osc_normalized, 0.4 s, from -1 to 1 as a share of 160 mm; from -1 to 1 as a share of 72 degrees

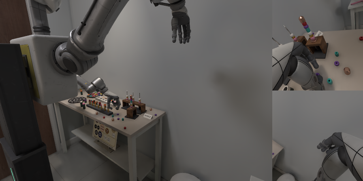R 499 -455 1338, 0 0 -100, 100 0 0, 104, tips 9 -10 133, 25 112 135, 7 113 135, -11 113 131. L 463 18 861, -12 -12 -99, -70 71 -1, 10, tips 17 -32 122, 18 -70 124, 7 -47 80, -11 -43 72. Base. Camera -230 -766 1298, 75 60 -27, 62 -78 -2

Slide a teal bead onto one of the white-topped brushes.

[0.000, 0.002, 0.000, 0.000, 0.000, 0.000, -1.00, 0.000, 0.000, 0.000, 0.000, 0.000, 0.000, 0.000, 0.000, 0.000, 0.000, 0.000, 0.000, -0.073, 0.039, -0.190, 0.000, 0.005, -0.019, 0.81, 0.000, 0.000, 0.000, 0.000, 0.000, 0.000, 0.000, 0.000, 0.000, 0.000, 0.000, 0.000, 0.000, 0.000, 0.000]
